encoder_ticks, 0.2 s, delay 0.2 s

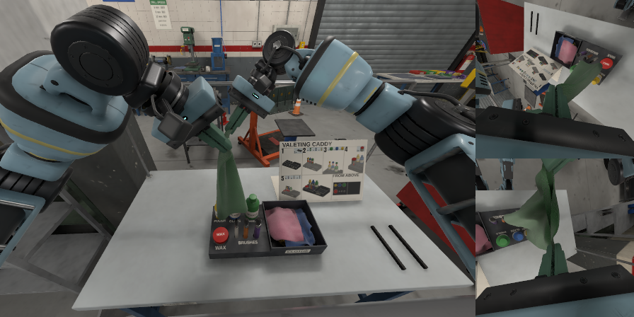R joints 107 20 -77 70 -60 85 -127, 497 -6 1250, -13 57 -81, 0 82 58, 3. L joints 91 24 -47 118 86 -93 96, 371 9 1277, 26 -57 -78, -1 81 -59, 2. Torso joints 518. Base. Camera 97 -5 1455, 79 -4 -62, -5 -100 0
3264,2270,1177,2844,1369,3012,600,3,3085,2320,1508,3390,3028,986,3137,2,518,0,0,2048

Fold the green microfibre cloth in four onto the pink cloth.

3263,2269,1176,2842,1367,3010,599,3,3084,2321,1510,3390,3031,986,3136,3,518,0,-68,2049
